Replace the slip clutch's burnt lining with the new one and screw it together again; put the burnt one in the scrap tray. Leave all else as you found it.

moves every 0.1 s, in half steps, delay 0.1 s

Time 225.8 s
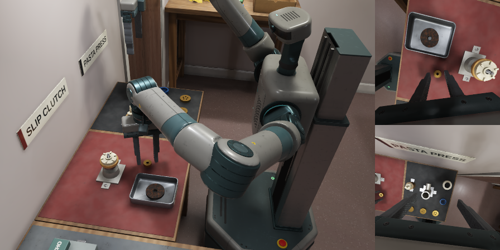C540 R452633523500600500509500600128e520586570 L471689428500600500403500477044e524622362

hold
L502502501
hold
hold
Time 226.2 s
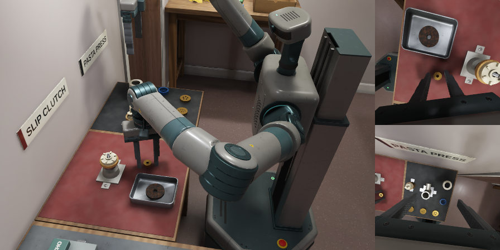C540 R452633523500600500509500600128e520586570 L471692428500600500403500477044e523623361

hold
L503496503500502500460
L503496503500502500460
L503496503500500500473
L502498501
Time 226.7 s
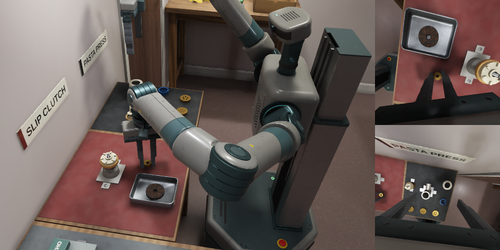C540 R452633523500600500509500600128e520586570 L471692428500600500403500477024e523623361

L502494501
L502472501e503484505
L502444501e508474509
L502408501e512460514
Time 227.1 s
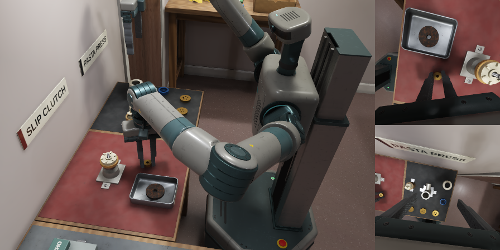C540 R452633523500600500509500600128e520586570 L471690428500600500403500477024e524621362

L502386501e511456519
L496388499e508458522
L485408496500496500500
L453444485500486500500
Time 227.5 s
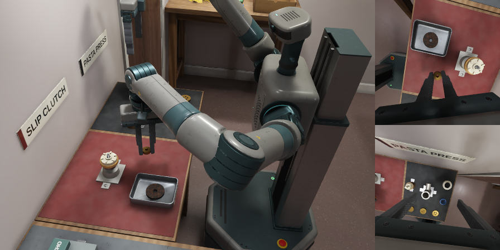C540 R452633523500600500509500600128e520586570 L470673428500600500403500477024e526614365

L419472473500476500500
L389492462499466502500
L380498458499464502500e448496546
L395500465499468502500
